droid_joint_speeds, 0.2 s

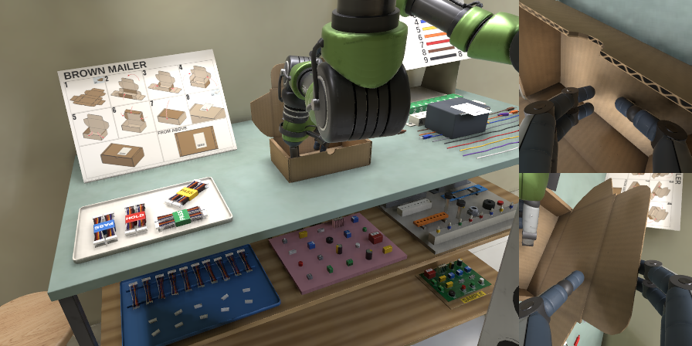R joints -20 6 107 12 -103 -14, 553 21 216, 58 56 -60, 54 29 79, 52, tips 0 -35 146, 12 35 146, -12 34 147. L joints -14 -2 91 -11 -84 -58, 489 81 29, 30 -49 -82, -16 82 -55, 24, tips 0 20 145, 12 -21 146, -12 -21 147. Torso joints 729. Base. Camera -289 479 443, 84 -27 -47, -34 -94 -8

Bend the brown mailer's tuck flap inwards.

[-0.03, -0.33, 0.14, -0.24, 0.84, -0.54, 0.77, 0.000, 0.032, 0.000, 0.000, -0.031, 0.000, 0.000, -0.031, 0.000, 0.00, 0.00, 0.00, 0.00, 0.00, 0.00, 0.66, 0.000, 0.000, 0.000, 0.000, 0.000, 0.000, 0.000, 0.000, 0.000, 0.000, 0.000, 0.000, 0.00]
